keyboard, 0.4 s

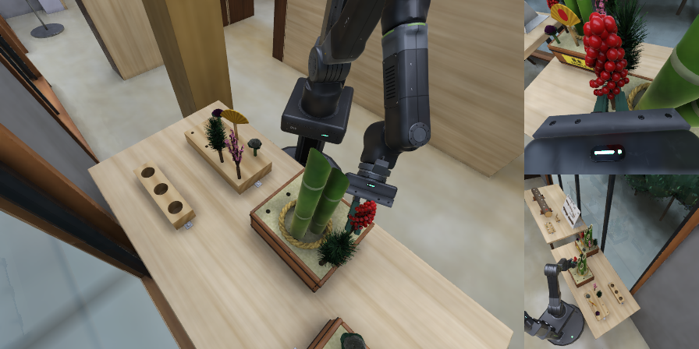R 216 524 216, -31 59 -74, -92 0 39, 11. Camera 736, 0 82 58, 100 0 0

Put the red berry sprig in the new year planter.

> f6 x11
